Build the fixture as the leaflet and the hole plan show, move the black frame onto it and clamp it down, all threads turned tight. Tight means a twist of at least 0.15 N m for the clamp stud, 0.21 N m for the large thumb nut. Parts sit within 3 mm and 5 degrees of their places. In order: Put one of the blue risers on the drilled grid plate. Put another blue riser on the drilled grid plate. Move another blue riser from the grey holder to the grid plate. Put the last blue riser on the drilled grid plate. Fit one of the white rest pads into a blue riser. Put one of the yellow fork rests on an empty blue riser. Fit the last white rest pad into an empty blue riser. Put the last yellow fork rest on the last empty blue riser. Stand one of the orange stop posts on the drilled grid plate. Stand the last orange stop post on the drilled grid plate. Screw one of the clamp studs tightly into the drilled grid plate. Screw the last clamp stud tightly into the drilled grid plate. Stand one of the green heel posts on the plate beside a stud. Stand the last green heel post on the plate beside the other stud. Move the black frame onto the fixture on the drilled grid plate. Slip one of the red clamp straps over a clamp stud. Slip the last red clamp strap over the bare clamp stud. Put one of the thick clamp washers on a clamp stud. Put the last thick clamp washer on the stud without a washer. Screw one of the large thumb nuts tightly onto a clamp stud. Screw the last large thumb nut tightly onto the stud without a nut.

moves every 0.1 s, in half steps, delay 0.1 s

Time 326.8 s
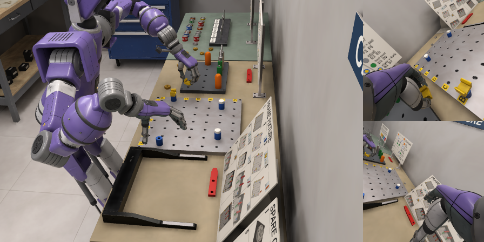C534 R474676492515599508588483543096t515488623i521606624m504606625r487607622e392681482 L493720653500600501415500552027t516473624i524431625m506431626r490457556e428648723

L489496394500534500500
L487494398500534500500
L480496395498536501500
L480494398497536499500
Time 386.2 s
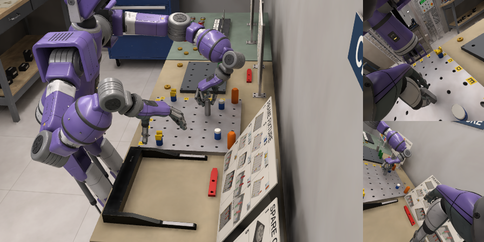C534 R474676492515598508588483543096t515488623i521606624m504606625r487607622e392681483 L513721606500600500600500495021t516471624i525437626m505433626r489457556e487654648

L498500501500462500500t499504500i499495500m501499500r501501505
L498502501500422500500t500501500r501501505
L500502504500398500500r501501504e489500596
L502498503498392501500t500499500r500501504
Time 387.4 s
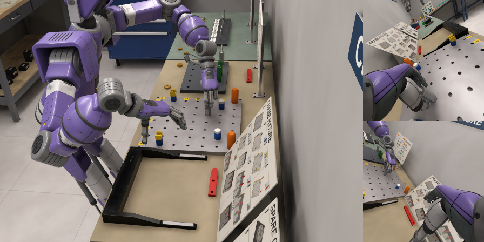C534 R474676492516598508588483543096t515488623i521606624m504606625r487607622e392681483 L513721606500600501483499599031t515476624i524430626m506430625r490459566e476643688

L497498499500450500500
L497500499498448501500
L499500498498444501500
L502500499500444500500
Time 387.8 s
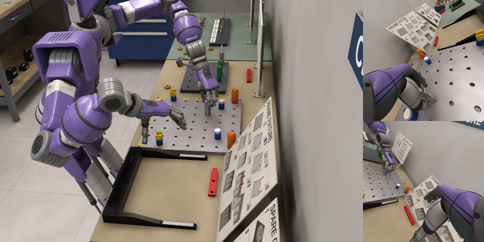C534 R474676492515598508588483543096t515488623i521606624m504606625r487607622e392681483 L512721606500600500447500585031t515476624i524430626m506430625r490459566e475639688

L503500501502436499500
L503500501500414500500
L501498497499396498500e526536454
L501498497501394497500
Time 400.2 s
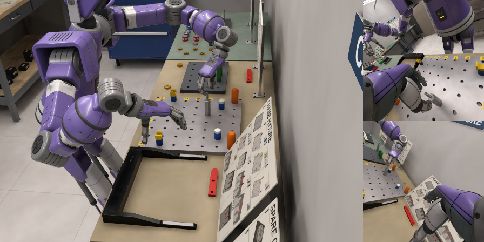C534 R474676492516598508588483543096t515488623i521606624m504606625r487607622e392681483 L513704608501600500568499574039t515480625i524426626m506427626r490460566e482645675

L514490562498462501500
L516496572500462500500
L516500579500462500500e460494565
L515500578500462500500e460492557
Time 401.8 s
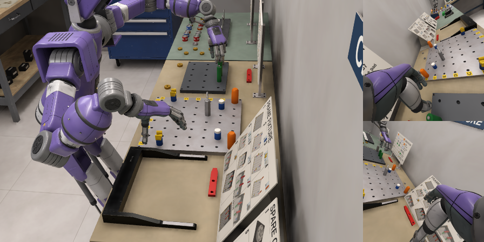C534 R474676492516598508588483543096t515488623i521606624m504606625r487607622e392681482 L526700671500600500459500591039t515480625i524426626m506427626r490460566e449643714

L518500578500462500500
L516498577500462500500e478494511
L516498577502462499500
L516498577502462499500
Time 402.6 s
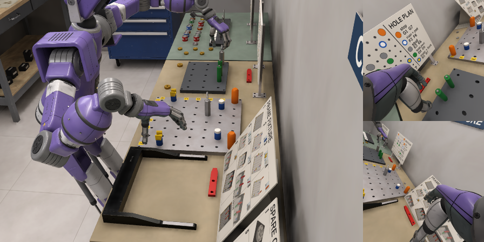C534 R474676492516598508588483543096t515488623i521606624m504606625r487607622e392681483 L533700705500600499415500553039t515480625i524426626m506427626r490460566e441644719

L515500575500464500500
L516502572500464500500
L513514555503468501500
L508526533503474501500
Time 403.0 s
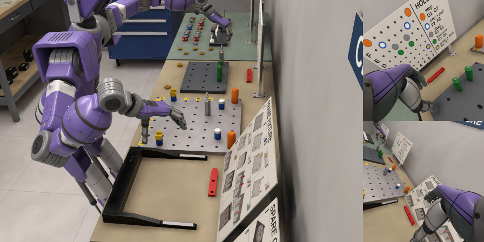C534 R474676492516598508588483543096t515488623i521606624m504606625r487607622e392681483 L536700721500600499404500528039t515480625i524426626m506427626r490460566e442644718

L504538514502484499500
L499544503
L500544500e507504496
L500542500
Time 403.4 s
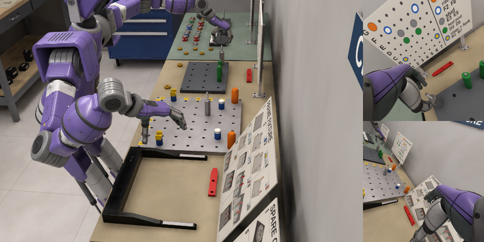C534 R474676492516598508588483543096t515488623i521606624m504606625r487607622e392681483 L537707726500600500401500515039t515480625i524426626m506427626r490460566e443646718

L502524499
hold
L500500500
hold
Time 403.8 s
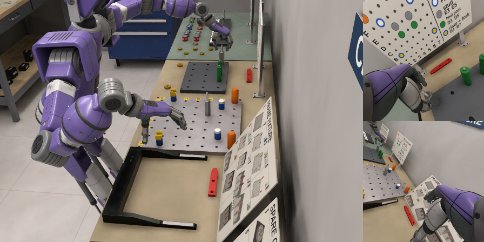C534 R474676492515598508588483543096t515488623i521606624m504606625r487607622e392681483 L538713726500600500401500515039t515480625i524426626m506427626r490460566e444646717

L500502500t500497500i500504500m500503500
L500516500t500495500i500506500m500506500
L500530500t500495500i500506500
L500536500t500495500i500506500m500506500
L500534500t500495500i500506500m500506500
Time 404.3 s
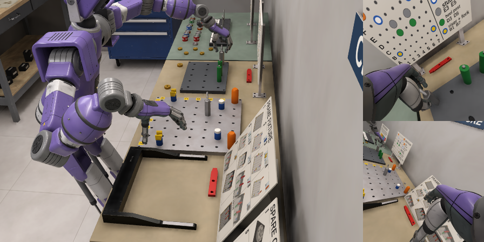C534 R474676492516598508588483543096t515488623i521606624m504606625r487607622e392681483 L537717726500600500401500515030t515476625i524432626m506431626r490460566e445647717

L500520500t500495500i500506500m500506500
L500506500t499495500i500506500m500506500
Lt499500500i500506500m500506500
Lt500498499i500502499m500501499
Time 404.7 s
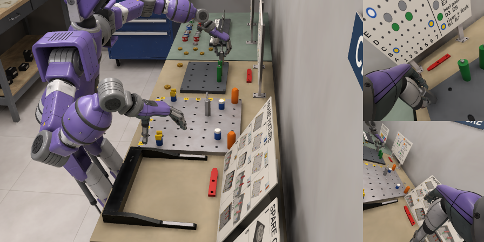C534 R474676492516598508588483543096t515488623i521606624m504606625r487607622e392681483 L538721726500600500401500515020t515472625i524438626m506438626r490460566e446649716

Lt501492498i499504498m500503498r500500499
L498502501t502485496i499504498m500504497r500500497
Lt502483495i499507498m500507497
Lr500500497
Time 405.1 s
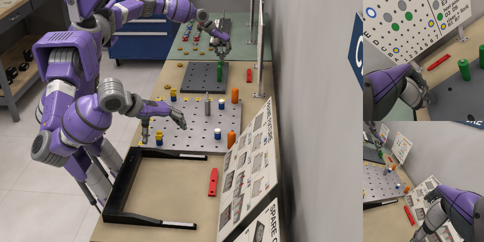C534 R474676492515598508588483543096t515488623i521606624m504606625r487607622e392681483 L538721726500600500401500515018t515471624i524439625m506439625r490460565e446649716

Li498508497r500500497
Lt501486496
L500494500r500500497
L500484500
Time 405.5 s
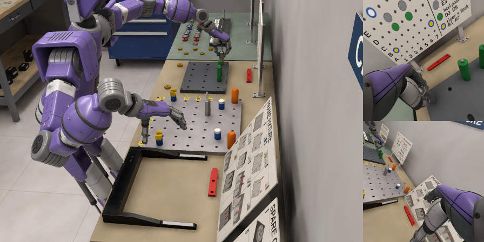C534 R474676492516598508588483543096t515488623i521606624m504606625r487607622e392681483 L537721726500600500401500515017t516471624i524439625m506439625r490460561e446649716

L500470500i499508498r500499497
L500456500
L502440499500498500500
L501432494500496500500r500499499
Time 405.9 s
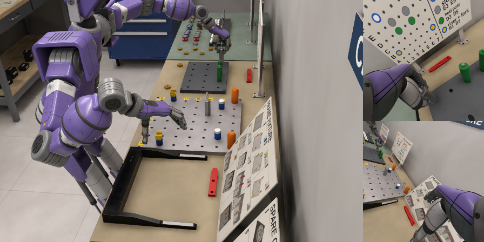C534 R474676492516598508588483543096t515488623i521606624m504606625r487607622e392681483 L537716726500600500401500515017t516471624i524439626m506439625r490459558e444647717

L506434468500492500500
L508448436500490500500
L512468413500490500500r500499499e500482500
L513488398500492500500
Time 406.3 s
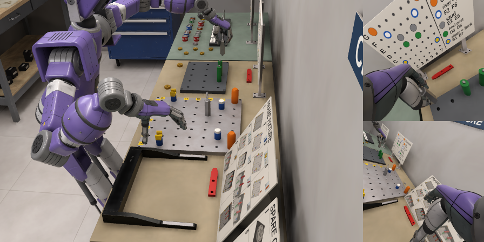C534 R474676492516598508588483543096t515488623i521606624m504606625r487607622e392681483 L539703719500600500400500510017t516471624i524439626m506439625r490458557e441644719

L516496392498492501500
L516500392498490501500
L514498393500492500500
L511498392500492500500e541486475
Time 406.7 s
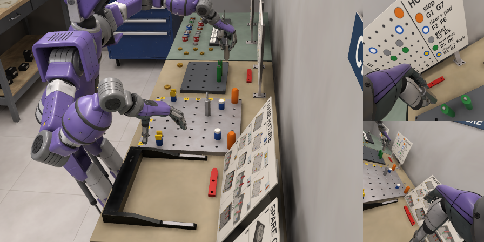C534 R474676492515599508588483543096t515488623i521606624m504606625r487607622e392681483 L542701697500600500400500503017t516471624i524439626m506439625r490457556e446642716

L509498392498490501500e545484470
L504498392498490501500e546486467
L498500393500492500500e545488466
L492498395500492500500e546486460
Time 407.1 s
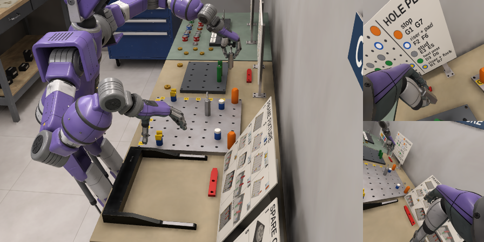C534 R474676492515599508588483543096t515488623i521606624m504606625r487607622e392681483 L544701673500600500400500496017t516471624i524439626m506439625r490457556e456639710

L485498394500492500500
L480496390499490498500
L474502396500490500500
L471498396498490501500e545492447
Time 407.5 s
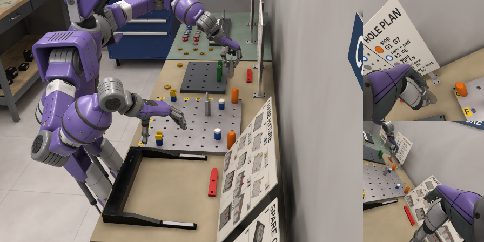C534 R474676492515599508588483543096t515488623i521606624m504606625r487607622e392681483 L541701650500600500401500490017t516471624i524439626m506439625r490457556e465637701

L463498398498490501500e543488441
L458498401500492500500e541488437
L454498402500492500500e539492434
L450500404501492502500e537494430
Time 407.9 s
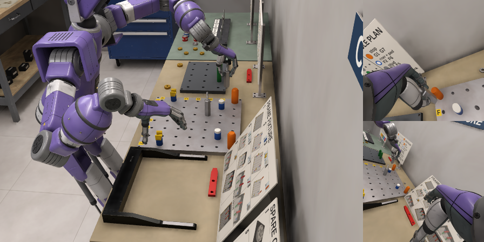C534 R474676492516599508588483543096t515488623i521606624m504606625r487607622e392681483 L534701627500600500402500483017t516471624i524439626m506439625r490457556e475635689

L450498404500492500500e535494423
L449500405500490500500e533498416
L449498405500490500500e528500412
L450498406500492500500e524500408
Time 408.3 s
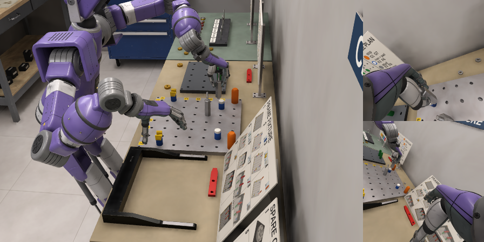C534 R474676492515599508588483543096t515488623i521606624m504606625r487607622e392681483 L523701607500600500403500476017t516471624i524439626m506439625r490457556e482634672

L449496405500492500500e518500402
L449506409501492502500e512508401
L460528424498490501500e506522414
L472560447498490501500e503540432
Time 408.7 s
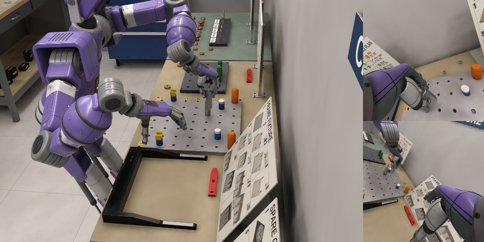C534 R474676492515599508588483543096t515488623i521606624m504606625r487607622e392681482 L512702586500600500405500470017t516471624i524439626m506439625r490457556e487635652

L483568473500492500500e502544457
L495558491e501536478
L501534502e500520493
hold
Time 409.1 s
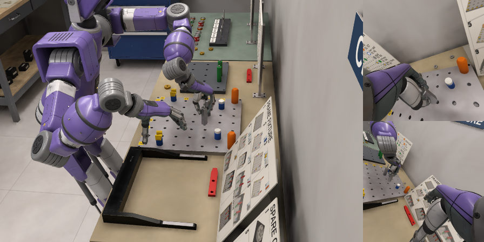C534 R474676492515599508588483543096t515488623i521606624m504606625r487607622e392681483 L508715579500600500407500464017t516471624i524439626m506439625r490457556e487643641

hold
Lt502486496i498509497
hold
L499506498
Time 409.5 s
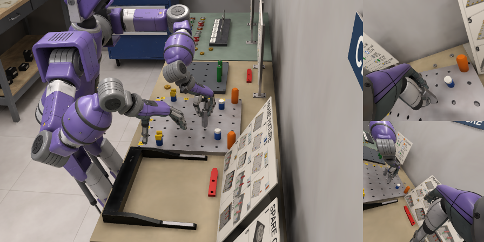C534 R474676492516598508588483543096t515488623i521606624m504606625r487607622e392681483 L508716579500600500407500464017t516471624i524439626m506439625r490457556e487644641

L499514498500498500500
L499518498
L500516500
L501512502
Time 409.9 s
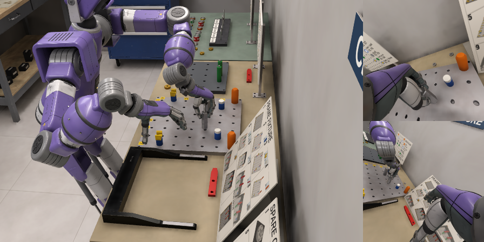C534 R474676492515598508588483543096t515488623i521606624m504606625r487607622e392681483 L508719579500600500407500463017t516471624i524439626m506439625r490457556e487646640

hold
hold
hold
L500500500500504500500t503477492i498512495m499511495
L500500500500514500500t504469488i497517494m499515493
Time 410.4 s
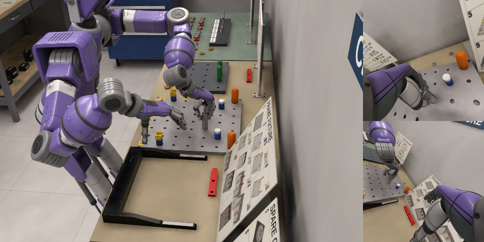C534 R474676492516598508588483543096t515488623i521606624m504606625r487607622e392681483 L508720579500600500407500463017t516471624i524439626m506439625r490457556e487647640

L500500500500548500500t504468487i497517493e501482537
L500500500500582500500
L500500500500600500500e498474581
L500500500498602501500
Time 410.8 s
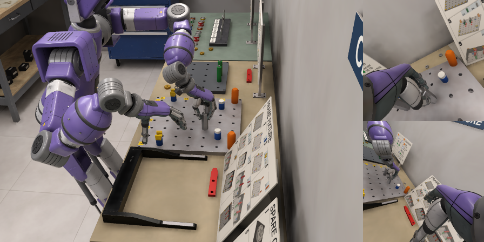C534 R474676492516598508588483543096t515488623i521606624m504606625r487607622e392681483 L508720579500600500400500497016t517470624i524440625m505440625r490457556e487644648

L500500500498602501500e492474571
L498500501500598500500
L498500501500582500500
L498500501499562503500e494460501
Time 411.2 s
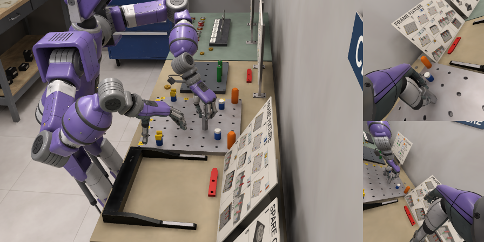C534 R474676492515598508588483543096t515488623i521606624m504606625r487607622e392681483 L508720579500600501426500567015t517470624i524439625m505440625r490457556e486638662

L498500501499556503500
L498500501501550502500t502469487
L498500501500540500500
L500500500499530498500
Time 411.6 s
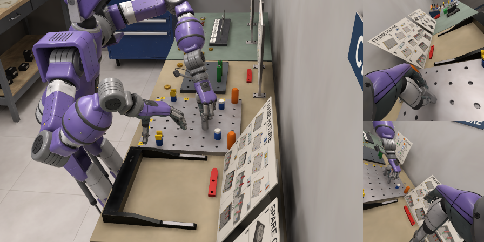C534 R474676492515599508588483543096t515488623i521606624m504606625r487607622e392681483 L508720579500600500462499592015t516469624i524439625m505439625r490457556e484627659

L500500500500528500500
L500498500500530500500
L500500500500530500500e502572534
L500500500500530500500
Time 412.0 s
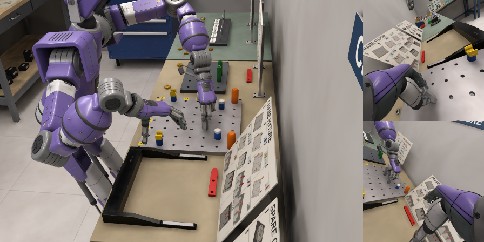C534 R474676492515599508588483543096t515488623i521606624m504606625r487607622e392681483 L508720579500600500483500599015t516470624i524439625m505439625r490457556e485634663

L500498500500538500500e498570513
L502498499500564500500e499594494
L503500501500588500500
L500500500500598500500
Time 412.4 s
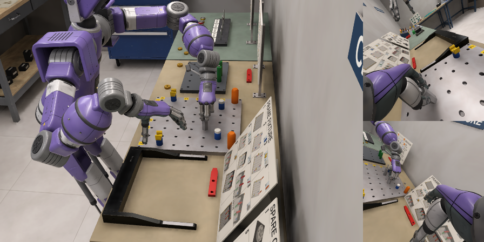C534 R474676492516598508588483543096t515488623i521606624m504606625r487607622e392681483 L508720579500600500516500599016t516470624i524439625m505440625r490457556e485651666

L500500500499602498500
L500500500500604500500
L502500499502604499500
L502498499502604496500
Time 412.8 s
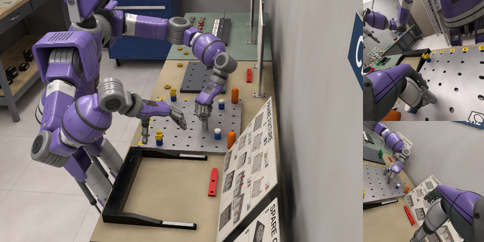C534 R474676492515599508588483543096t515488623i521606624m504606625r487607622e392681483 L509720579499600499579501561015t516470624i524439625m505439625r490457556e486659647

L500498500502592496500t502470487
L500498500502554499500
L500498500502520499500
L500498500503504498500
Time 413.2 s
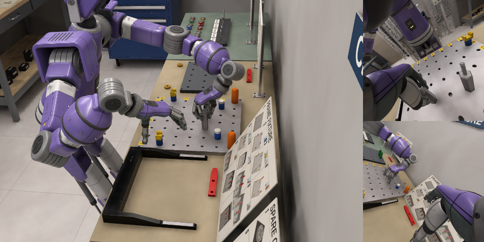C534 R474676492515599508588483543096t515488623i521606624m504606625r487607622e392681483 L509720579499600499600501504015t516470624i524440625m506440625r490457556e483659625

hold
hold
Lt501477492i498512496m500510495
L502500499t500493498i499503499m500503499
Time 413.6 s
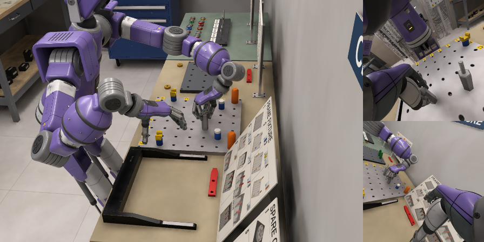C534 R474676492515599508588483543096t515488623i521606624m504606625r487607622e392681483 L508720579499600499600501502015t516470624i524440625m506440625r490457556e482659624

Lt500501500i500499500m500499500
L500500500501498497500t500501500i500499500m500499500
L503500501501496497500t500501500i500498500m500498500e505492509
L503500501502488499500t500501500i500498500m500498500e507492515
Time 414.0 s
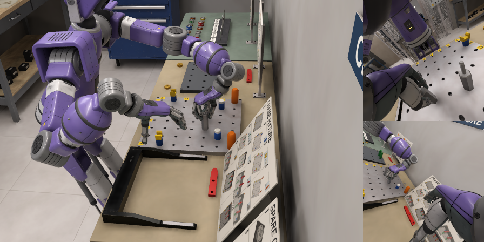C534 R474676492516598508588483543096t515488623i521606624m504606625r487607622e392681483 L508720579500600500600500503020t516473624i524438625m506438625r490457556e482659624

L501500502500454500500t500505500i500493500m500493500r500501502
L501500502500418500500i499492500m500492500r500501505
L502498503500400500500t499503500i500495500m501494500r500503506e515502624
L501500502498398501500m501498500r500502506
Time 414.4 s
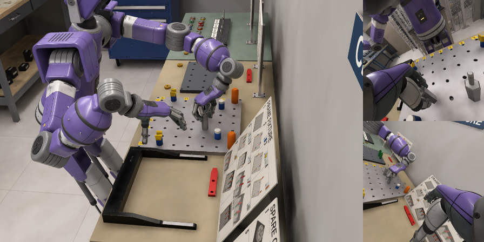C534 R474676492516598508588483543096t515488623i521606624m504606625r487607622e392681482 L509720579500600501594499535029t516476624i524432626m506432625r490458558e485659636

L498500501497398499500r500501505e497492617
L497500499497398499500t500499500r500500504
L500498500497404499500
L500502500498412501500e495452557
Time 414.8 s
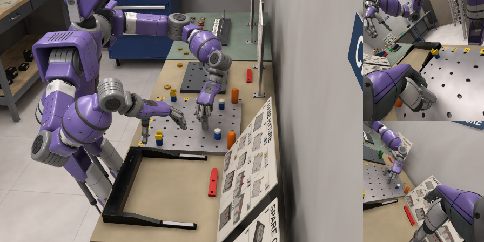C534 R474676492516598508588483543096t515488623i521606624m504606625r487607622e392681483 L509720579501600501544499590032t515477624i524430626m507430625r490460565e485657660

L500498500497422499500
L498498501497434499500
L497498499498442501500
L497500499501442502500e499488506
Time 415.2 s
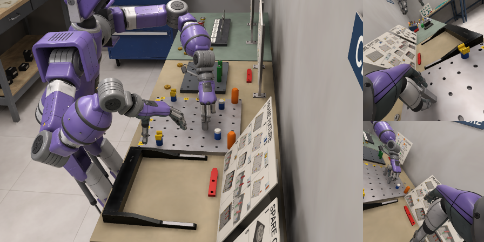C534 R474676492516598508588483543096t515488623i521606624m504606625r487607622e392681483 L509721579500600500486500599031t515476624i524430626m507430625r490460566e484646668

L497500499501436502500e497534514
L500502500500426500500
L504498500499420498500
L503498498499408498500
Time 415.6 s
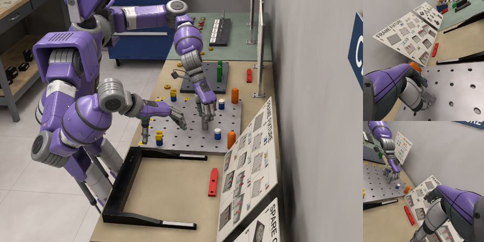C534 R474676492515598508588483543096t515488623i521606624m504606625r487607622e392681483 L508721579499600501442499582031t515476624i524430626m507430625r490460566e484649670

L501500497501402497500e509532445
L501500497501398497500
L501500497502398499500e507526416
L500502500503400501500
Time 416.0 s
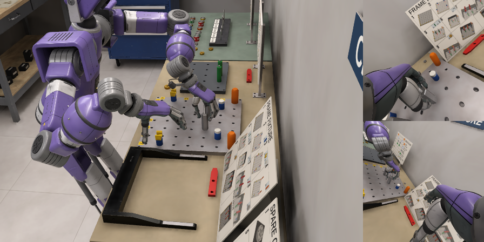C534 R474676492516598508588483543096t515488623i521606624m504606625r487607622e392681483 L509720579500600499403500523031t515476624i524430626m507430625r490460566e486656660

L500500500503396501500
L497502499503396501500e493522408
L497502499503398501500e494488410
L500500500503400501500e493462413
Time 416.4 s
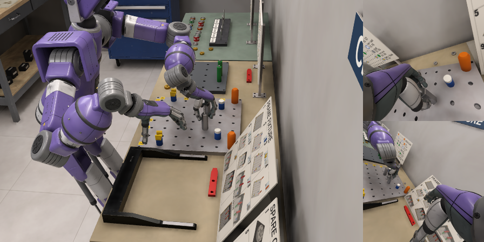C534 R474676492515599508588483543096t515488623i521606624m504606625r487607622e392681483 L509721579500600499414499450031t515476624i524430626m507430625r490460566e485662641

L500498500503418501500e492460430
L497498499502458499500
hold
hold
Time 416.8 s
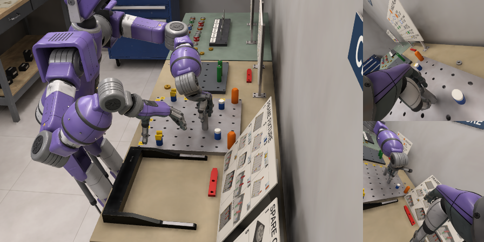C534 R474676492515599508588483543096t515488623i521606624m504606625r487607622e392681482 L509720579501600500454500411031t515476624i524430626m507430625r490460566e484656627

hold
L502500499t500495500i500506500m500505500
hold
Li500506500m500505500
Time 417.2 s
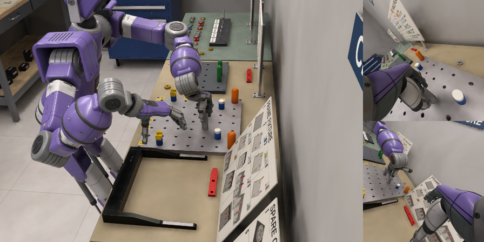C534 R474676492516598508588483543096t515488623i521606624m504606625r487607622e392681483 L509720579500600500454500411027t515474624i524433626m507432626r490460566e484656627

L500500500500502500500i499506500m500506500
L500500500500506500500t500501500i500506500m500505500
L501500502500518500500i500506500m500506500
L500500500498554501500t500492498i499503498m500503498
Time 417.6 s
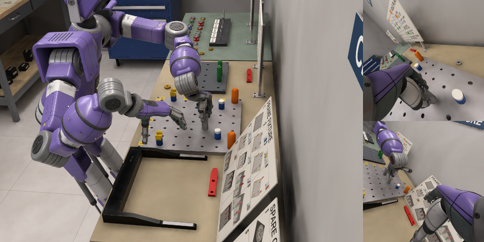C534 R474676492516598508588483543096t515488623i521606624m504606625r487607622e392681483 L509720579500600500450500413020t515473625i524439626m507438626r490460566e484656627

L499500498500590500500t501479494i498508497m499507496r500500498e515466559
L499500498500606500500t503468488i497513494m499512493r500500497
L500500500501610502500t503468487i497515494m499514493e511460583
L501498502500610500500t503468487i497516494m499515493r500500497
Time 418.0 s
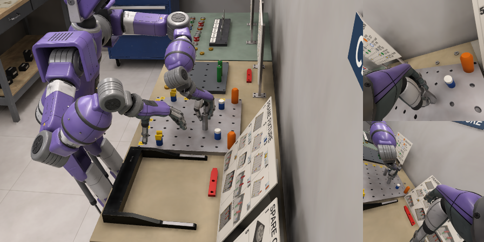C534 R474676492516598508588483543096t515488623i521606624m504606625r487607622e392681483 L508721578500600500408500462016t515470624i524440625m506438625r490460564e487650638

L501498502500612500500r500500497e501468593
L501498502498610501500m500515493
L501498502498610501500i498517493r500500497e490470579
L501500502498604501500
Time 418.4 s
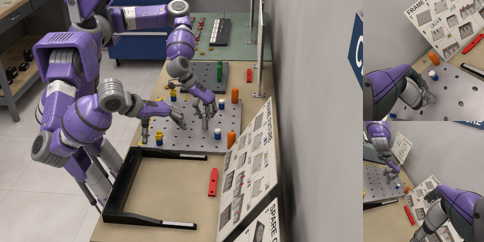C534 R474676492516598508588483543096t515488623i521606624m504606625r487607622e392681483 L508721579500600500410500543016t516470624i523439626m505439625r490460560e487644657

L499500503501598502500r500499497e491452524
L500500500499578503500
L500500500498554501500
L503498501498542501500i496515494r500499499e498466478
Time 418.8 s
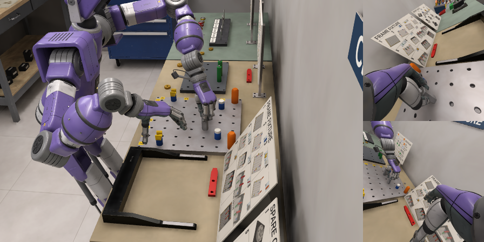C534 R474676492515598508588483543096t515488623i521606624m504606625r487607622e392681483 L508721579500600501455499589015t514469624i525441625m507438625r490459557e485634663

L506498501500538500500e501500497
L504498500499536498500
L504498500500540500500m499516492r500499499e502578534
L504498500500556500500e499606529
